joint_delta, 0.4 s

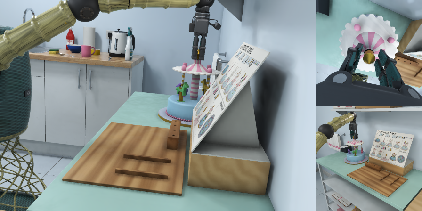R joints 126 -1 39 37 -30 -95 25, 951 -15 1117, 0 0 -100, -2 -100 0, 44. Torso joints 450. Base. Camera 852 -1409 1244, -4 97 -25, 100 6 8

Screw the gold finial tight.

R496505518502482498343500 B500500500
